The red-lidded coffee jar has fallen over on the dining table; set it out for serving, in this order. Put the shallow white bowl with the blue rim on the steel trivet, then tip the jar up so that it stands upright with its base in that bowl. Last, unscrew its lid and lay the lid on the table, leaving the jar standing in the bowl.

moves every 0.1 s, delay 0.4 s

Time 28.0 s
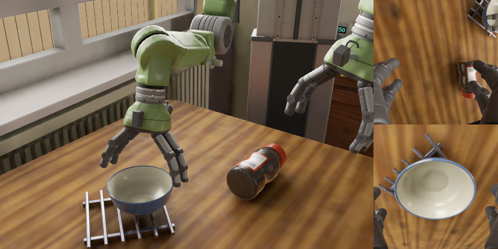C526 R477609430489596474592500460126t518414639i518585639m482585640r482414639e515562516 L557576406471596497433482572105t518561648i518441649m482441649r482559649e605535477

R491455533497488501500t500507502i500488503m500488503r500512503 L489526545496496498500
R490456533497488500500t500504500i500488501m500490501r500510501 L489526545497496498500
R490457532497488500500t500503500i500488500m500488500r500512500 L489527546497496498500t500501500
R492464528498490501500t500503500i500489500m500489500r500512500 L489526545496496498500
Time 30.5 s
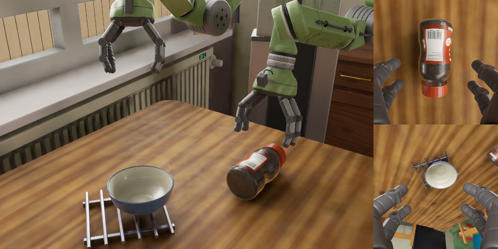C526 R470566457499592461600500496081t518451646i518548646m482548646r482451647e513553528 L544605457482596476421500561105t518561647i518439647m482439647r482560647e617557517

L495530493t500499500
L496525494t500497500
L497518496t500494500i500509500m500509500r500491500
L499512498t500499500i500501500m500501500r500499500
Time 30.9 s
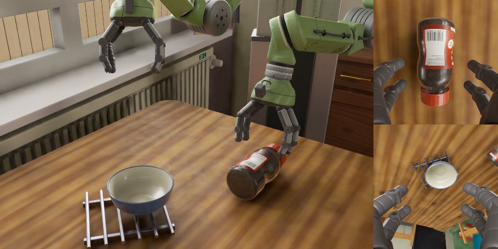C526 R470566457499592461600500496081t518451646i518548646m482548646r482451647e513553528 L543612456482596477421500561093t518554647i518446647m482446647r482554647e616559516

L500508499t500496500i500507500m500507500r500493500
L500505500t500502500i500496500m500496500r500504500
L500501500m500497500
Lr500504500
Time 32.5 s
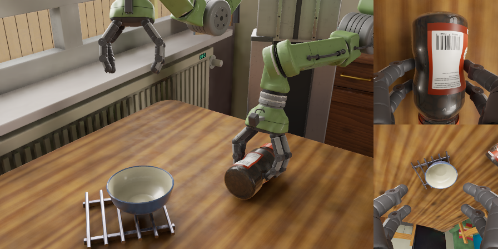C526 R470566457499592461600500496081t518451646i518548646m482548646r482451647e513553528 L540626452482596477421500561064t518544647i518464646m482461647r482549647e613561514

hold
hold
hold
L501498500
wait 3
L501493501
L501487501
L500478501497501499500
L501471502493502497500
L500470502487503496500
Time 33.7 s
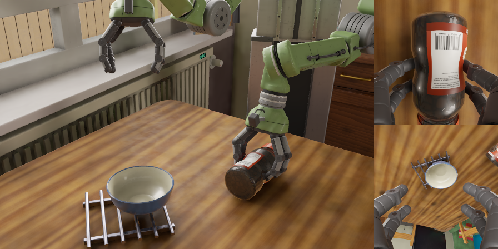C526 R470566457499592461600500496081t518451646i518548646m482548646r482451647e514553528 L540626452482596477421500561063t518543646i518464646m482461646r482547647e613561513

L499474502484503494500
L498479503482504493500
L497481502482504493500
L497483501482504493500
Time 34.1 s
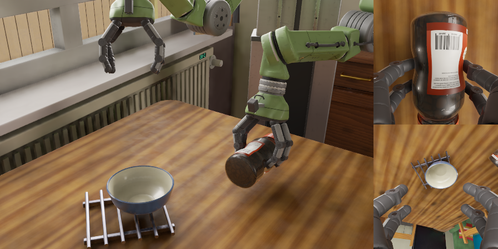C526 R470566457499592461600500496081t518451646i518548646m482548646r482451647e514553528 L540616452484594470422507562063t518543646i518464646m482461646r482547647e613560514

L496484500482505493500
L495485500482506493500
L495485500482506493500
L494485500483506492500
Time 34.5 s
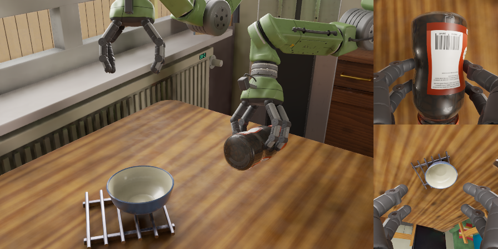C526 R470566457499592461600500496081t518451646i518548646m482548646r482451647e514553528 L539608452491585448427530562063t518543646i518464646m482461646r482547647e615559517

L493487499483507492500
L491488498483507492500
L490489498483507492500
L489489497484508492500
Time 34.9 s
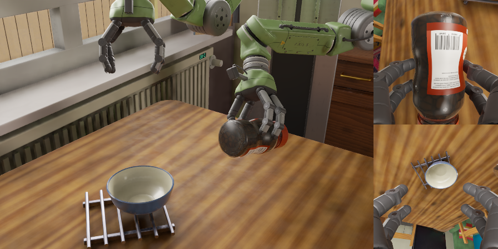C526 R470566457499592461600500496081t518451646i518548646m482548646r482451647e513553528 L537602451494569428437553556063t518543646i518464646m482461646r482547647e614559519

R501499501500502500500 L489491497485508491500
R501499501500507497500 L489492496484508491500
R502499501500514494500 L488493496484509491500
R502499501499522491500 L488495496485509491500
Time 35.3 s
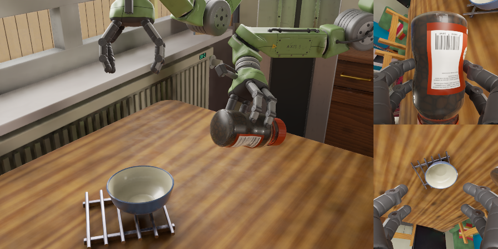C526 R470566457499592461600500496081t518451646i518548646m482548646r482451647e514553528 L533597449494551414450573547063t518543646i518464646m482461646r482547647e612560520

R502499501499530488500 L487495496485509491500
R501498501499538484500e498500499 L488497496486509490500
R501499501500544481500 L487497495486509490500
R501499501500546480500e499499499 L488497495487510489500
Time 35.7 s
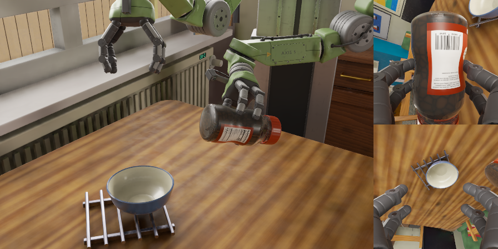C526 R470566457499592461598494482081t518451646i518548646m482548646r482451647e513553528 L527594447488532406466588534063t518543646i518464646m482461646r482547647e610561520

R501499501499547480500e500498501 L488498495487510489500
R502499501499548480500 L488499495487510489500
R502499501499547480500e499501500 L488500495487509489500
R501498501499547480500 L487499494487509489500
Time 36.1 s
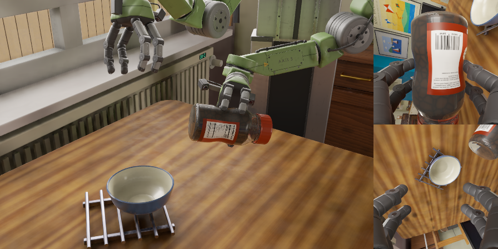C526 R470566457499592461569473433081t518451646i518548646m482548646r482451647e513554527 L521593444479514403483597518063t518543646i518464646m482462646r482548647e607562519

R501499501499547480500e500500500 L487499494488510488500
R501499501499542482500 L487500494488510487500
R502499502500535485500e500500499 L488499495488510487500
R502499501500527489500e501499500 L488499494489509487500
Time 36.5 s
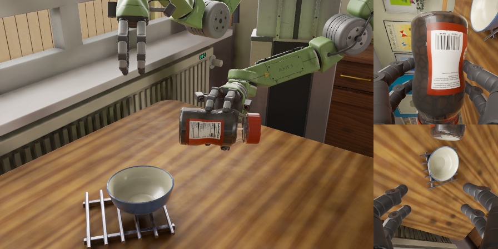C526 R470566457499592461493461408081t518451646i518548646m482548646r482451647e513554527 L514592441465499406503600497063t518543646i518464646m482462646r482548647e604563517

R502499501500519492500 L488499494489509487500
R502499501499510496500 L488498494489509487500
L488499494490509486500
R501499501500500500500 L487498494490509486500
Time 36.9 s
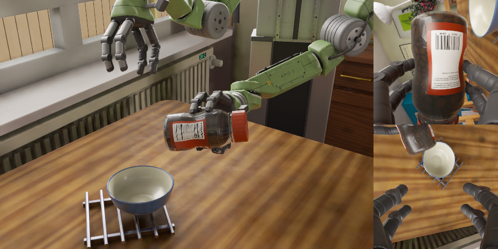C526 R470566457499592461440468427081t518451646i518548646m482548646r482451647e513554527 L507593439451492413521595479063t518543646i518464646m482462646r482548647e603563515

L487498494490509486500
L488498494490508486500
L488497494490508486500
L487498494490508485500
